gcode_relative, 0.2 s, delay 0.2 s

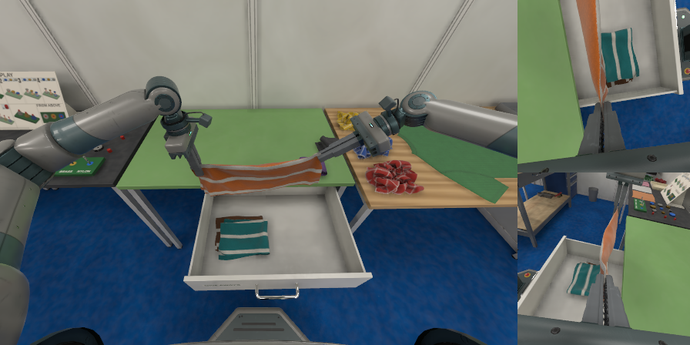R 567 -196 1057, -6 81 -58, 100 9 3, 3. L 560 196 997, 0 -9 -100, -100 0 0, 3. Base. Head 0 48. Camera 135 -1 1466, 67 0 -75, 0 -100 0

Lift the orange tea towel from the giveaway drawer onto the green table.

T1 G91 G1 X-0.1 Y1.0 Z-1.1 A0.5 B0.1 C-0.2 S0.4
T2 G91 G1 X0.3 Y1.2 Z2.1 A0.2 B-0.3 C0.1 S0.0
